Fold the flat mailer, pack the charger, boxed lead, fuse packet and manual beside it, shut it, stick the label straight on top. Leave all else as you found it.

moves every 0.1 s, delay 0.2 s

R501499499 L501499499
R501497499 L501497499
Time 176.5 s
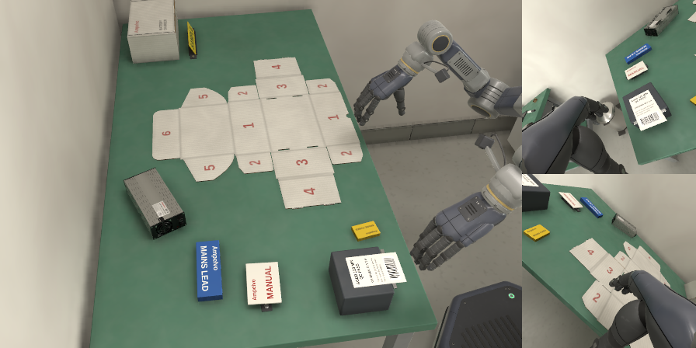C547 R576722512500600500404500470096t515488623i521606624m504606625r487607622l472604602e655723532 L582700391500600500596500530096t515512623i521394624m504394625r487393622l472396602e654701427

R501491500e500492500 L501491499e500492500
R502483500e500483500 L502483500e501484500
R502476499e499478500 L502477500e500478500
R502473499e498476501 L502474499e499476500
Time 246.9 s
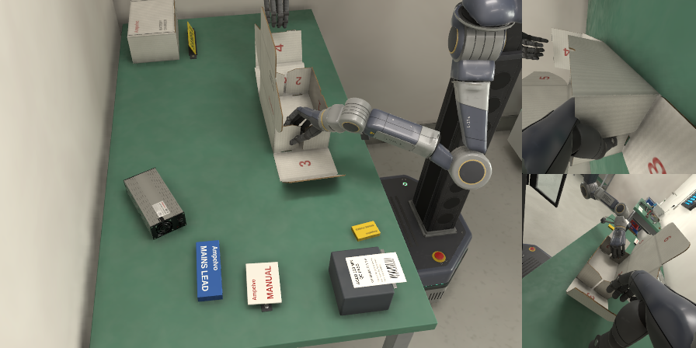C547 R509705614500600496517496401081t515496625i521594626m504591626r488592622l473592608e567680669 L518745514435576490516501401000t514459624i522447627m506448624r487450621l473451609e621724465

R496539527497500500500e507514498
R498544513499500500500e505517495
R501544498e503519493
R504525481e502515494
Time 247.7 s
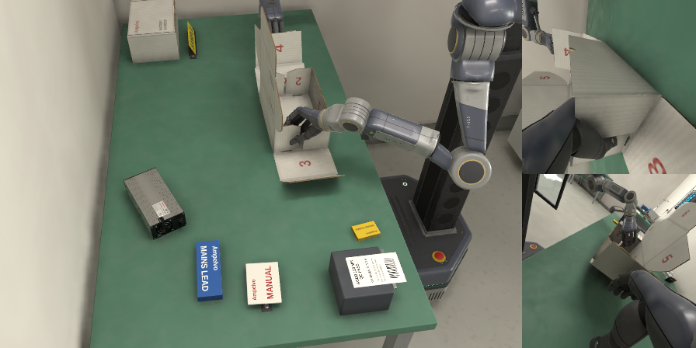C547 R508730619502599489517489402080t515499624i521594626m504594625r488595622l472596607e572692666 L518745514435576490516501401000t514459624i522447627m506448624r487450621l473451609e621723465

R507486460e490500495
R507489462501500500500e489500494
R507491463e488500493
R507494465501500500500i500500499e488499492
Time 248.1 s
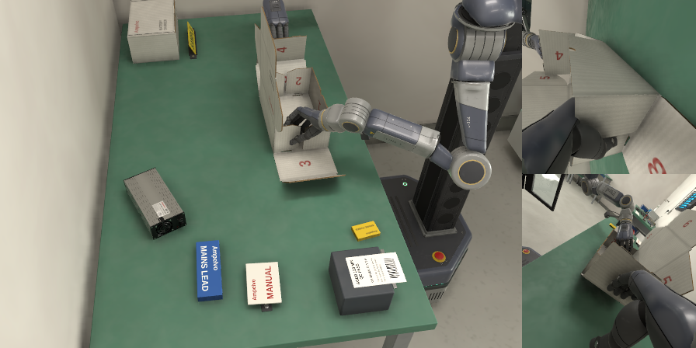C547 R511724602502599490517490402080t515499624i521594626m504594625r488595622l472596607e568692664 L518745514435576490516501401000t514459624i522447627m506448624r487450621l473451609e621724465

R506497467502500501500e488499492
R506500467e488501491
R506501467i499504499e487502490
R506503468e488502489
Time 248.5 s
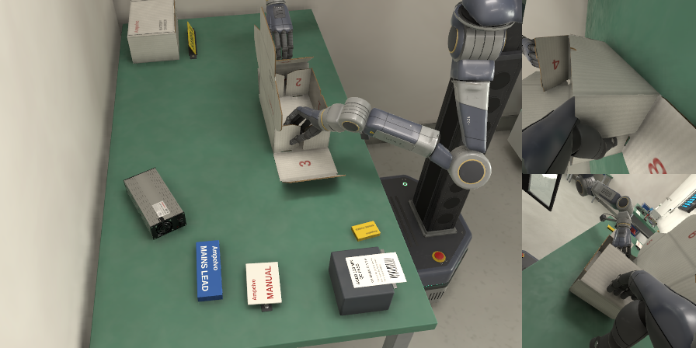C547 R513721587501600492517492402078t515499624i521591625m504594625r488595622l472596607e562692661 L518745514435576490516501401000t514459624i522447627m506448625r487450621l473450609e621723465

R506505471501500500500i499504500
R504504482i500501501
Ri501499501m499503501
R501500499
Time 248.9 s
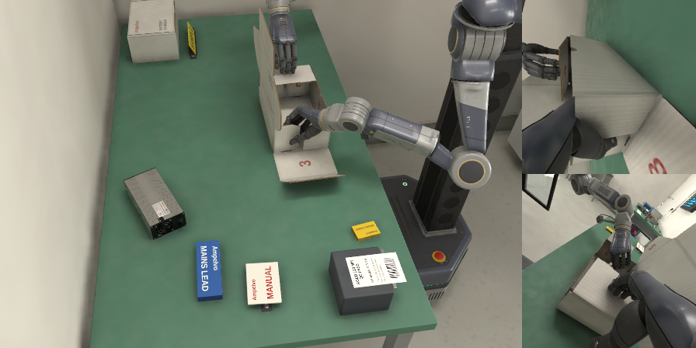C547 R516723574501600493517493402080t515499624i520596625m504593625r488595622l472596607e558692657 L518745514435576490516500401000t513459624i522447627m506448625r487450621l473450609e621723465

hold
R500501499499500500500t500504500i500497500m500496500r500497500l500499501
R501505498492500499500t500505500i500496500r500496500l500498501
R502509497486501498500m500496500r500496500l500497501
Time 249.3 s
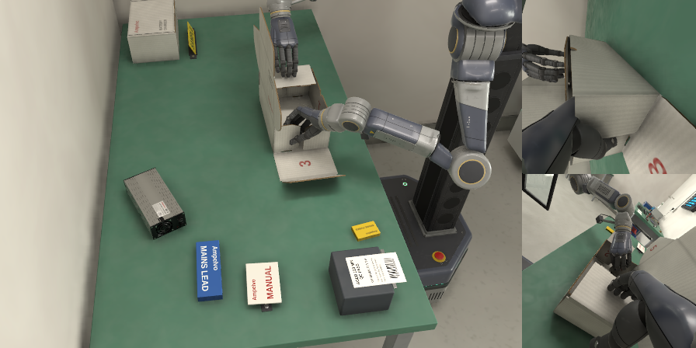C547 R516723574501600493517493402080t515499624i521595626m504595626r488595622l472596607e558693656 L518745514435576490516501401000t513459624i522447627m506448625r487450621l473450609e621723465

R503510495484501497500t500505500i500496500m500495500r500496500l500495502
R503509492485500497500t500505500i500496500m500495500r500496500
R503508488491500499500i500496500m500495500r500496500l500492501
R502506486498500500500t500504500i500496500m500495500r500496500l500494501e498503496
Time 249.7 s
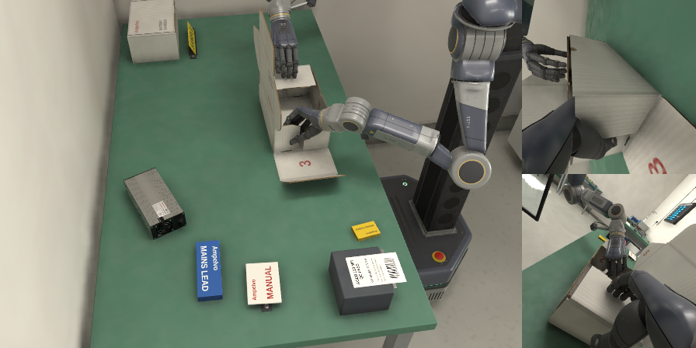C547 R517726572505596472515472405069t515505624i521590626m504589625r488589622l472592608e566704654 L518745514435576490516500401000t513459624i522447627m506448625r487449621l473450609e621723465

R502506490504499501500t500504500i500496500m500495500r500495500l500496500
R501508495508500501500t501500500i500496500m500495500r500495500l500496500
R501509497509500501500i500496500m500495500r500495500
R501508498509500502500i500496500m500495500r500495500l500496500
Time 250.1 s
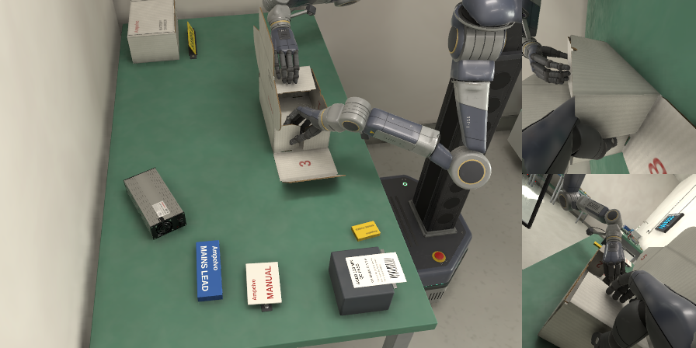C547 R517729568504596471516471406062t515507624i521585626m504584625r488584622l472585609e565703653 L518745514435576489517500401000t513459624i522447626m506448625r487449622l473450609e621724465

R501508499510500502500t500501500i500495500m500501500r500495500l500496500
R501508500510500501500i500495500r500495500l500496500
R501508500509500501500i500495500r500495500l500496500
R500507500509500502500t500509500m500497500r500497500l500498500
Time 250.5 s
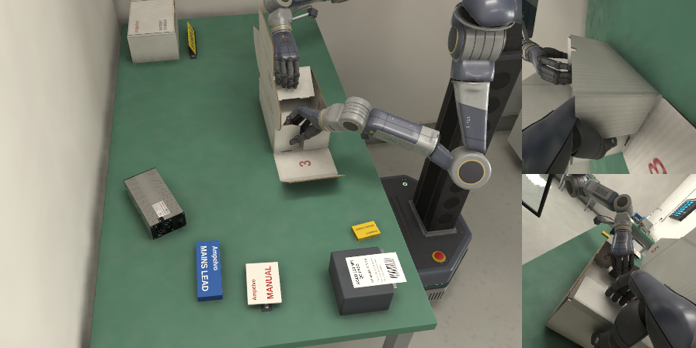C547 R517733568502599485516485403059t516507624i521580626m504581625r488578622l473579609e561700653 L518745514435576489517500401000t513459624i522447626m506448625r487449622l473450609e621724465

R500507500508500502500
R500507500507500501500t500509500i500497500m500495500r500499500l500498500
R500506501504500501500t500507499i500496499m500495499r500496500l500496500
R501506501i500495499m500495499l500495500
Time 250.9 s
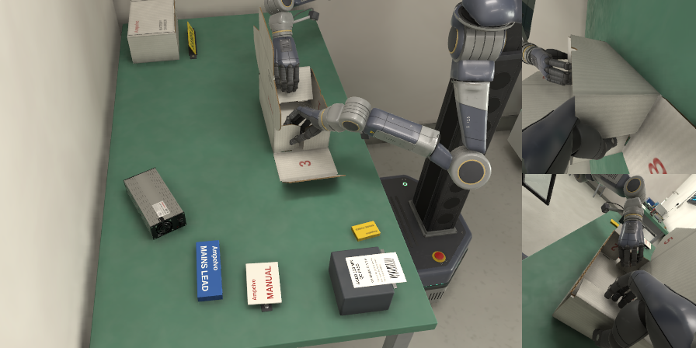C547 R517736569500600497516497401049t516514624i521576626m504579625r488574622l473577609e557698653 L518745514435576489517500401000t513459624i522447626m506448625r487449622l473450609e621724465

R501506502t500505500i500495500m500495500r500495500l500496500
R500505502t500505500i500495500l500497500e501499502
R500505501t500507500i500495500m500496500r500497500l500497500
R500505501t500508499i500495499m500496500r500496500l500496500
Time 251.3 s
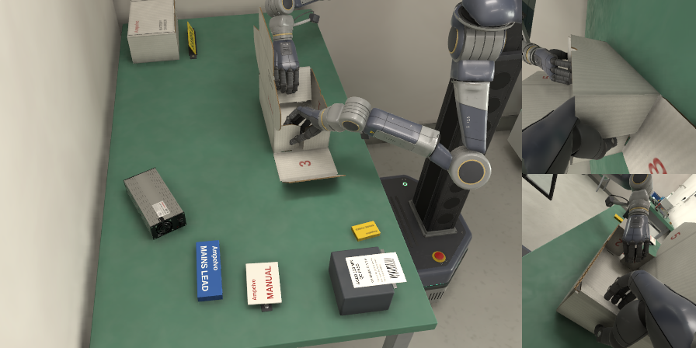C547 R517739570500600499516499401039t515518624i521571625m504574625r488570622l473572609e558698653 L518745514435576489517500401000t513459624i522447626m506448625r487449622l473450609e621724465

R500505501t500509498i500494499m500495499r500496500l500496500
R500506502t500510498i500494499m500496499r500496500
R500507502t501510498i500493499m500496499r500497499l500497500
R500507502t501510499i499493499r500497499
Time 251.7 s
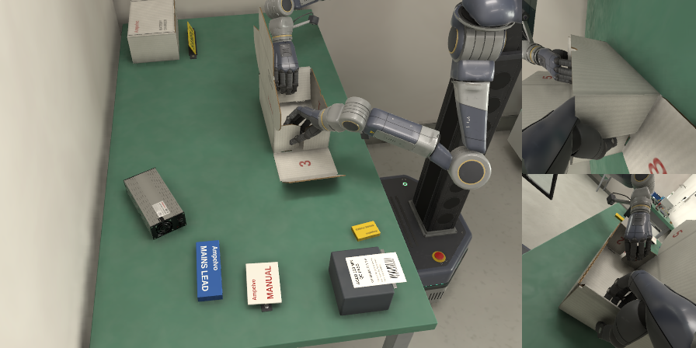C547 R517740571500600499516499401030t515523623i521567625m504569625r488566622l473567609e559698653 L518745514435576489517500401000t513459624i522447626m506448625r487449622l473450609e621724465

R500508502t501511498i499493499m500497500r500497499
R500509502t501512498i499493499m500497500l500498500
R500508502t501513497i500492498m500496500l500498500
R500507502t501513497i500491498m500496499r500498500l500498500
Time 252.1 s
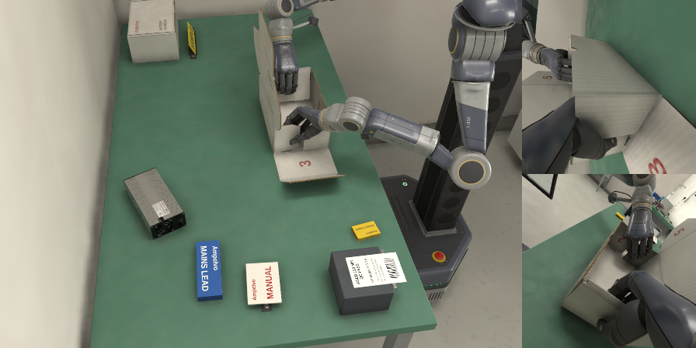C547 R516742572500600499516499401023t516527623i521564624m504566624r488564621l473565609e560699653 L518745514435576489517500401000t513459624i522447626m506448625r487449622l473450609e621724465

R500506502t501513497i500491498m500495499l500498500
R500505503t501514497i500490498r500497499l500498500
R500504503t501514496i500490497m501495499r500497499l500498500
R500504503t501514496i500488497m501494499r500496499l500498500
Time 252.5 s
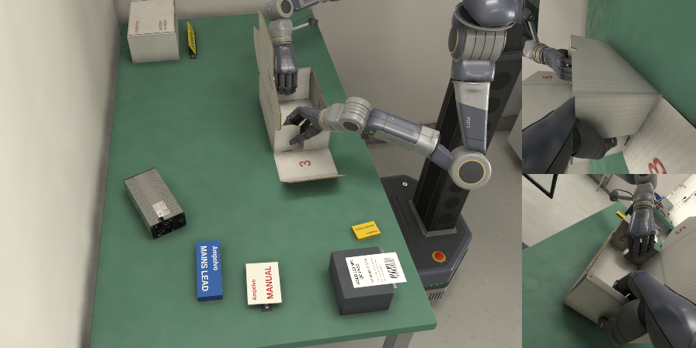C547 R516743573499600499516499401016t516531622i521562624m504562624r488562621l473562609e561700654 L518745514435576489517500401000t513459624i522447626m506448625r487449622l473450609e621724465

R500504503t501515495i499487496m501493498l500497500
hold
R501503502t501516495i499486496m500493498r500496499l500498500
R500503502t502517494i499485495m500493497l500498500
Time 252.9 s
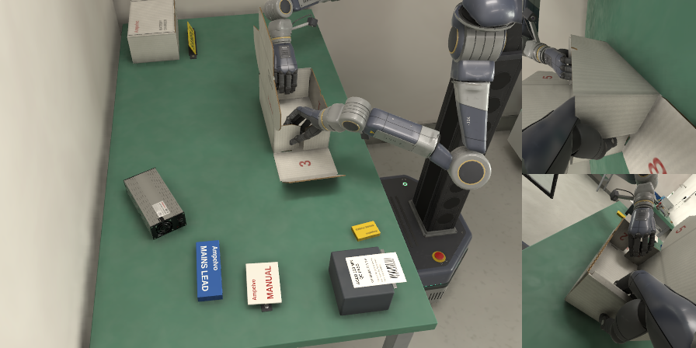C547 R516744573500600499516499401010t516535622i521559624m505560624r488560621l473560609e561700654 L518745514435576489517500401000t513459624i522447626m506448625r487449622l473450609e621724465

R500503502t502518494i499484494m500492497r501496499l500497500
Rt502519493i499484494m500491497r501496499
Rt502519493i500483494r501496499l500497499
Rt503520492i500483493m500491496r500496499l501496499
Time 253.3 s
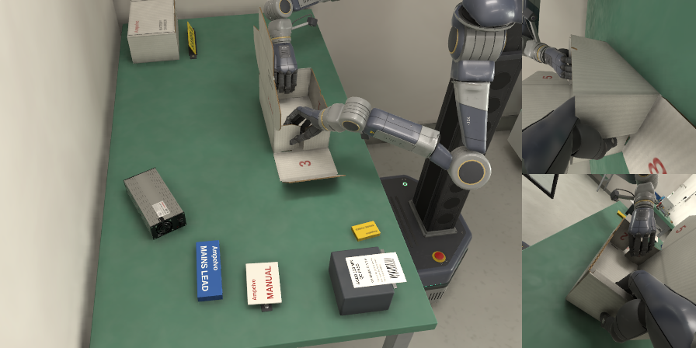C547 R516744574500600499517499401006t515537622i520558625m504559624r488559621l473558610e561700654 L518745514435576489517500401000t513459624i522447626m506448625r487449622l473450609e621724465

Rt503522491i499482493m500491496r500496499
hold
R500504501t503524490m501490496r500496499
R500511501t503521491i502484493m501491496
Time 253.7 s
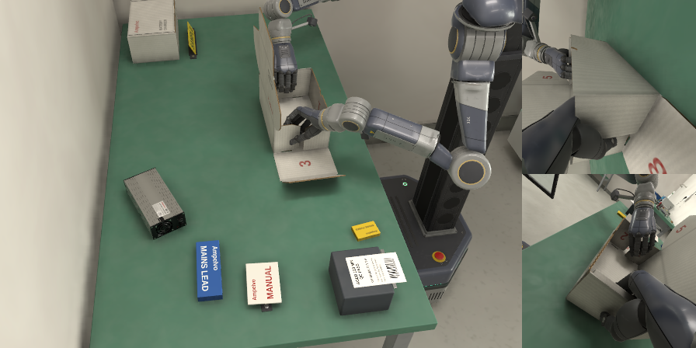C547 R516744574500600499517499401003t515538622i519556625m503557624r488557621l473556610e561700654 L518745514435576489517500401000t513459624i522447626m506448625r487449622l473450609e621724465

R500518502t503516494i502487495m501493497
R500523502t502515494i501490496m501496498r500499500l501498499
R500523503t502513496i499492497m501497500
R500516503t501511497i500493498m500498500l500499500
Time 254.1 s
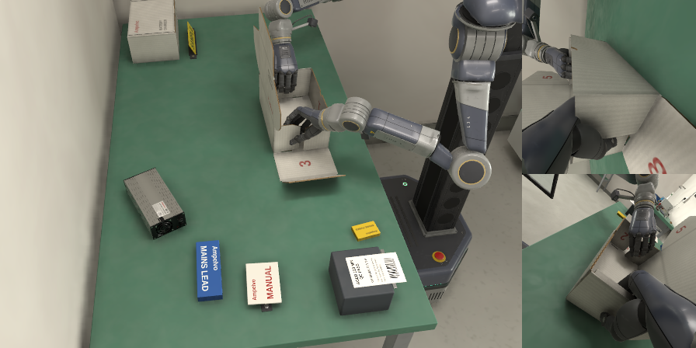C547 R516745574499600498517499401003t515537622i521555625m504555624r488556620l473555609e562701654 L518745514435576489517500401000t513459624i522447626m506448625r487449622l473450609e621724465

R500514503t501510497i500494498
R500516503t501509498
R500517503t501508498i500494498m500498499
R500518503i500495498
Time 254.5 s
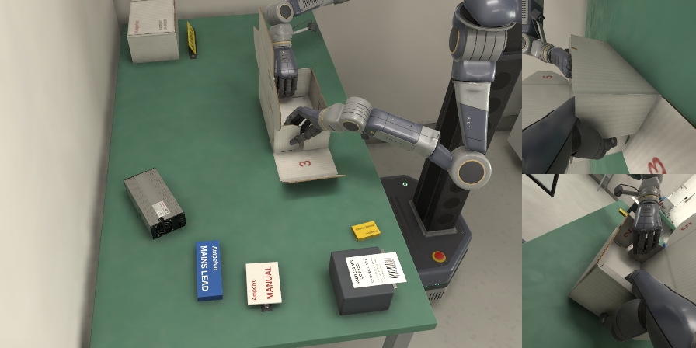C547 R516748574498600499517499401005t515536623i521555625m504556624r488556621l472555609e563702653 L518745514435576489517500401000t513459624i522447626m506448625r487449622l473450609e621724465

R500519504t501508498
R500519504m500499500
R500520504
Rt501508498
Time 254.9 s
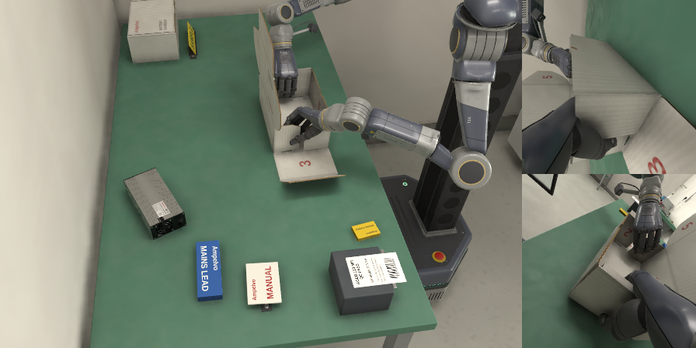C547 R516748573497600499517499401005t515535623i521555624m504556624r488556621l472555609e563702653 L518745514435576489517500401000t513459624i522447626m506448625r487449622l473449609e620724465

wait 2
R500521504t500505498i500497499r500500501
R500523504t500502500i500499500m500499500r500500501
R500525504t500499500i500501500m500501500r500501500l500501500
R501526505t500499500i500502500m500502500r500502499l500502500
R501526505
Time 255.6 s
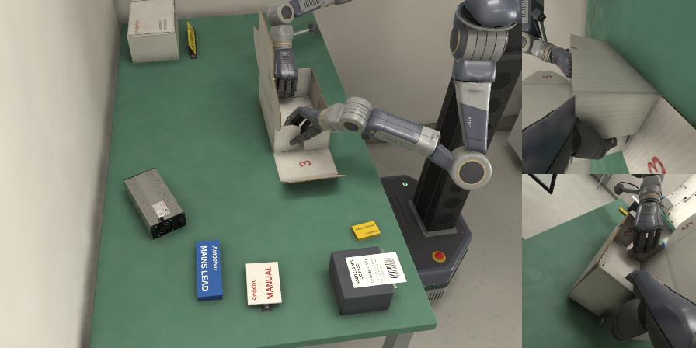C547 R516749573496600498516499401007t516534624i521555625m504556625r488556622l472555609e563703653 L518745514435576489517500401000t513459624i522447626m506448625r487449622l472449609e620724465

hold
hold
hold
hold
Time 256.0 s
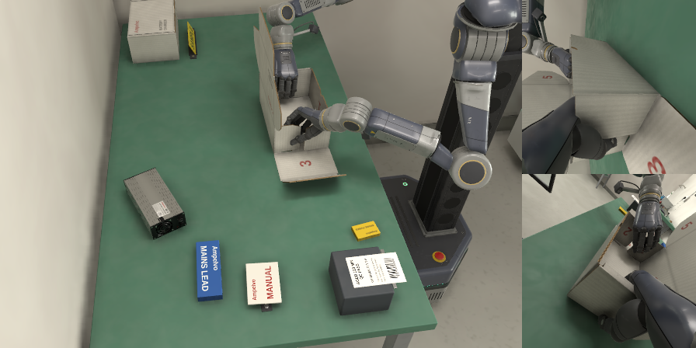C547 R516749573496600498516499401010t516533624i521557625m504558625r488558621l472557609e564703653 L518745514435576489517500401000t513459624i522447626m506448625r487449622l473449609e620724465

R501529505
R501533505
R497501500500500500500 L498501500500500500500
R498502500
R498505499t500502500i500501500m500502500r500502500l501502500 L498502500
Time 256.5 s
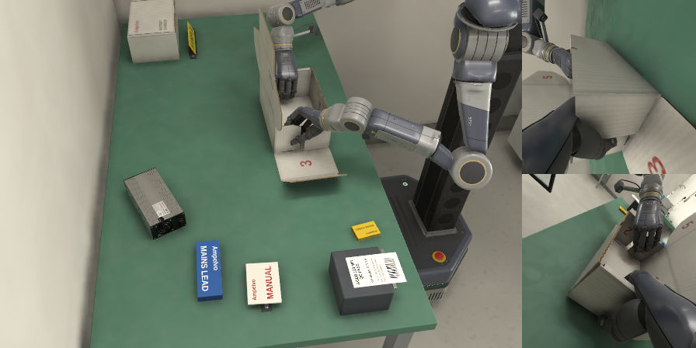C547 R516749573495600499516500401010t516532624i521557625m504558625r488558621l472557609e564703653 L518745514436576489517500402000t513459624i522447626m506448625r487449622l473449609e620724465

hold
Rr500501500
hold
R501505500500500498500t499500501i500498501m500496501r500497501l500495500 Lt504471487i497518493m499506497r501504499l500501500
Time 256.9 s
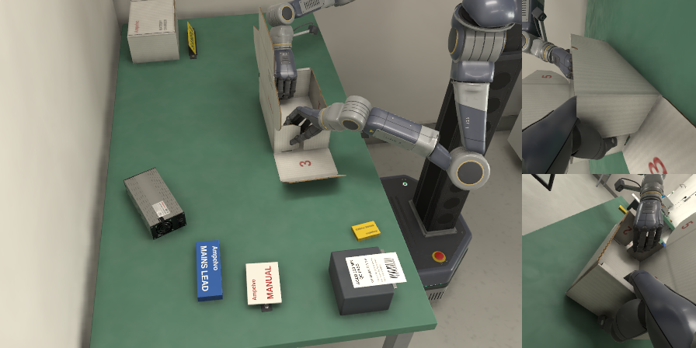C547 R515749573495600499516500401011t516532624i521558625m504559625r488560621l473558609e564704653 L518745514436576489517500402000t514459624i522447626m506448625r487449622l473450609e620724465

R501512500504500496500 Lt501493498i499504499m500501500r500501500l500501500
R500516500507499495500t500499500i500497500r500497501l500495500e486494494 Lt500501500i499499500m500499500r500499500l500499500
R500516500i500495500m500495500r500495500 Lt499501499i497497500m501497500r500497500l500498500
R500516500503500496500i500495500m500494500r500495500l500499500 L499500499501501498500t500502499i500494501m501496500r500495500l499496500
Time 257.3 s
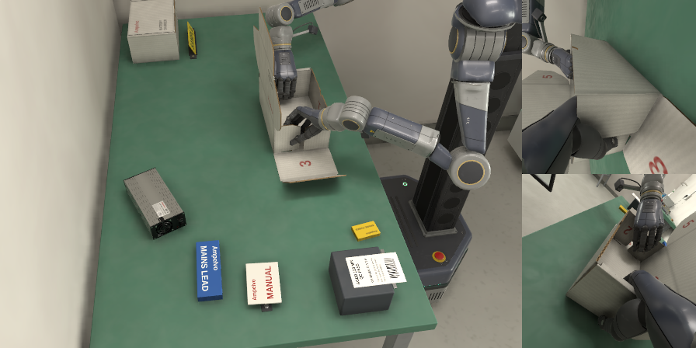C547 R515749573497600502516502401010t515532625i521557626m504556626r487557622l472554610e561702652 L518744514435576489517500402000t514461625i524448626m505448625r487449622l473450609e620724465

Ri500495500r500495500 L500489497502502495500t500504499i500493500m500494500r500493500l499492500
Rt500508498i499498498m500499498r500495500l500499500 L501477495504502492500t501512499i499484500m500486500r500486500l499485500
Rt501517495i499495496m501498497r500497499 L505469496505503490500t501519500i498485499m499479501r501484500l500482500
Rt502524492i499491495m501496496r501496498l501498499 L509465497505503489500t501517500i499484498m499484500l500483500
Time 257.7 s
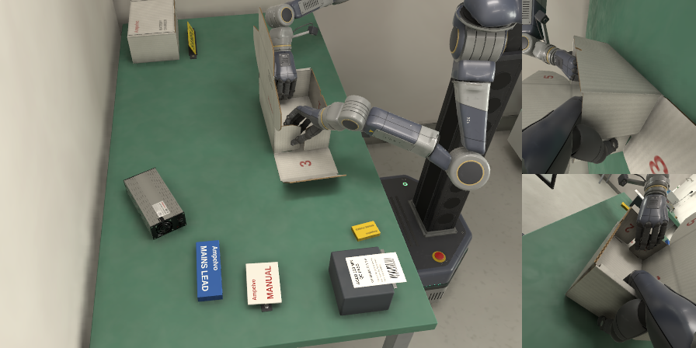C547 R515749572496600503516503401007t515530624i522553626m504552626r487553622l472553610e561702652 L519741513440579492516501401008t514465624i523441627m506442625r487443622l472444609e616721461

Rr501495498 L514462495506502488500i499491499r500489500l500488500
Ri499492497r501496498 L516464489506502487500t500504500m499498500l500492500
Rm500496498 L513474475506502488500i500499500
L509485462506502489500
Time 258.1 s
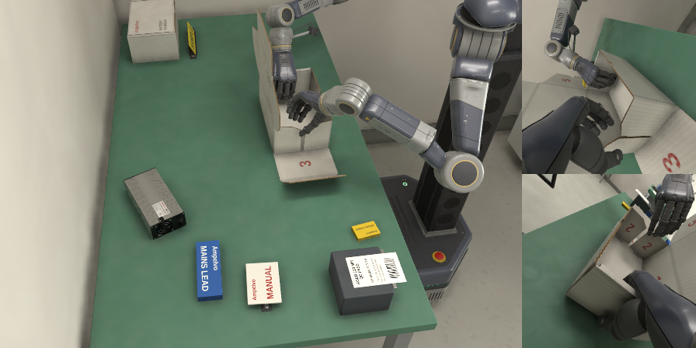C547 R515750572495600503516504401004t516533624i521552624m504553624r487552622l472552609e561702652 L524725511454589501513508401043t515482624i521424625m505424625r488426622l472424609e608713452

L506494453507502489500e509486486
L505500450507502490500
L503507449508502490500
L501513451508501490500
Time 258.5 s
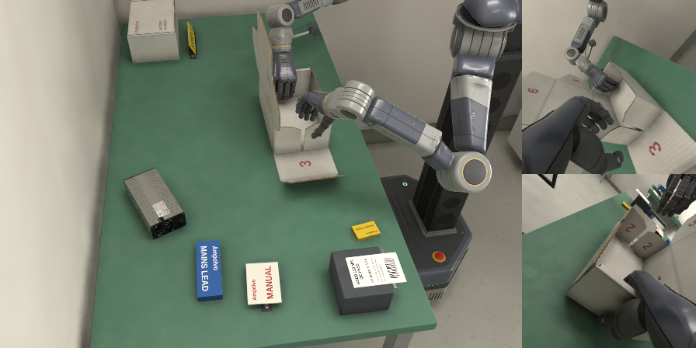C547 R515750572495600503516504401005t516533624i520552624m504553624r487552622l472552609e561701652 L530719494469595512511516402044t515483624i521424625m504424625r487424622l473421609e611708446

L500517452508501491500e498491492
L500517458507501492500e496490492
L499511477
L499504494
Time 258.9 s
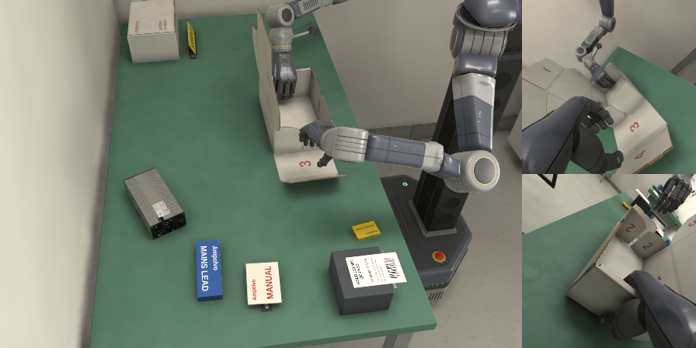C547 R515750572495600503516504401005t516533624i520552624m504553624r487552622l472552609e561701652 L531724473483595525512527404044t515483624i521424625m504424625r487424622l473421609e610704443

R501515503
hold
hold
hold
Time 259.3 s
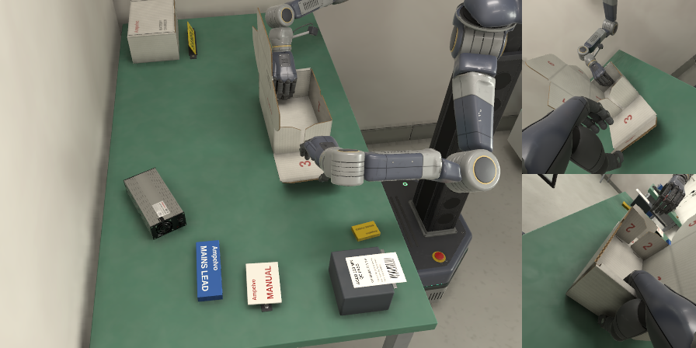C547 R515750572495600503516504401004t516533624i520552624m504553625r487552622l472552609e561701652 L532726469485595526512528405044t515483624i521424625m504424625r487424622l473421609e610704443

L497501501
L496501501
hold
hold
L499502501501500500500t500499500i500501500m500501500r500502500
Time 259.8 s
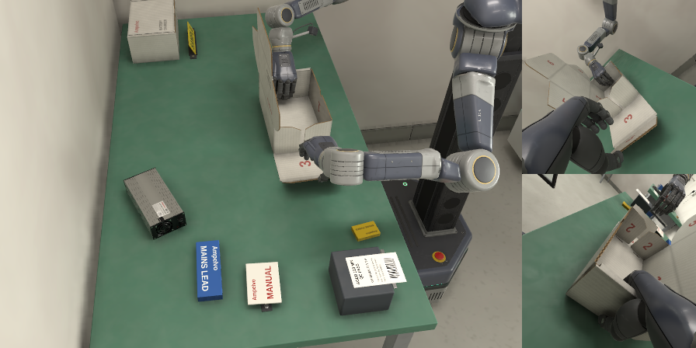C547 R515750572495600503516504401004t516533624i520552624m504553625r487552622l472552609e561701652 L531726469485595526512528405044t515483624i521424625m504424625r487424622l473421609e609704443

L499511505504501500500t500495500i500505500m500505500r500506500l500504500
L499521509507501500500
L498526510508501501500t500495500i500505500m500505500r500506500l500504500
L498525510507501501500t500496500i500505500m500505500r500506500l500505500
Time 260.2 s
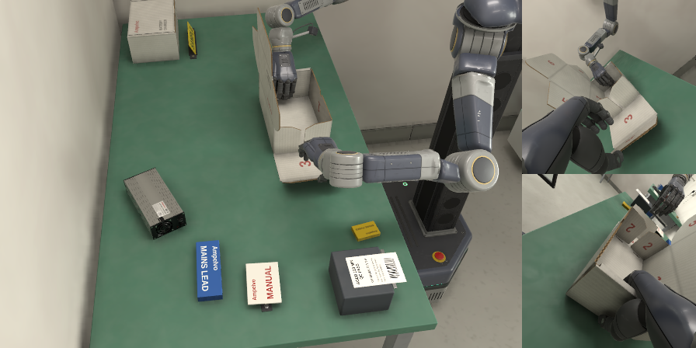C547 R515750572495600503516504401004t516533624i520552624m504553625r487552622l472552609e561701652 L531730470485594530512532406039t515481624i521426625m504427625r487427622l473423609e610707445

L499515509503500500500t500501500i500505500m500505500r500506500
L499505506499499500500i500505500m500505500r500506500l500505500
L498500504497499500500i500505500m500505500r500506500l500505500
L498499504496500499500i500505500m500505500r500506500l500505500
